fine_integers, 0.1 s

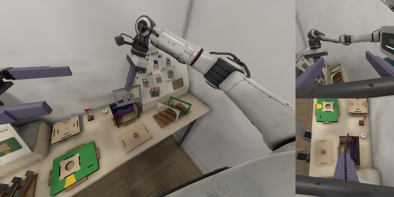R 546 -46 255, -4 39 -92, 100 8 -1, 3. L 376 117 427, -2 -100 -7, -100 2 2, 128. Base. Camera 148 -25 558, 68 -21 -70, -30 -95 0
54565,-4622,25482,-19186,-20662,-3775,276,37553,11711,42689,12546,-12537,11405,12800,0,0,0

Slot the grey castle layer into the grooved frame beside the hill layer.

56184,-1786,25162,-17924,-21675,-3642,0,37556,11734,42685,12554,-12523,11422,12800,0,1,0
